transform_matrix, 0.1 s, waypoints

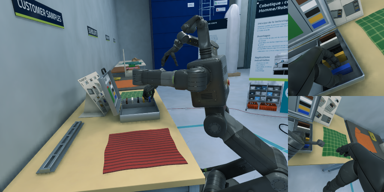R 361 -272 1093, 0 0 -100, 100 0 0, 96, tips 15 -12 123, 21 106 124, 4 106 125, -13 107 122, -28 104 102. L 483 -125 859, 14 -22 -97, -83 -56 0, 18, tips 15 -29 125, 24 -63 126, 6 -62 125, -10 -41 58, -22 -41 53. Base. Camera -142 1075 1245, 47 -84 -26, -88 -47 -7
right matrix: 0.001 1.000 -0.001 0.361 1.000 -0.001 0.003 -0.272 0.003 -0.001 -1.000 1.093; gripper: 0.096; thumb: 0.015 -0.012 0.123; index: 0.021 0.106 0.124; middle: 0.004 0.106 0.125; ring: -0.013 0.107 0.122; little: -0.028 0.104 0.102
left matrix: 0.537 -0.832 0.142 0.483 -0.803 -0.555 -0.217 -0.125 0.259 0.003 -0.966 0.859; gripper: 0.018; thumb: 0.015 -0.029 0.125; index: 0.024 -0.063 0.126; middle: 0.006 -0.062 0.125; ring: -0.010 -0.041 0.058; little: -0.022 -0.041 0.053
base: 0.000 0.000 0.000

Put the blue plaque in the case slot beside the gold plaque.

right matrix: 0.001 1.000 -0.001 0.361 1.000 -0.001 0.001 -0.272 0.001 -0.001 -1.000 1.093
left matrix: 0.537 -0.831 0.143 0.483 -0.803 -0.556 -0.217 -0.124 0.260 0.002 -0.966 0.874; gripper: 0.020; index: 0.025 -0.064 0.126; middle: 0.007 -0.066 0.125; ring: -0.010 -0.040 0.064; little: -0.021 -0.038 0.057
base: 0.000 0.000 0.001
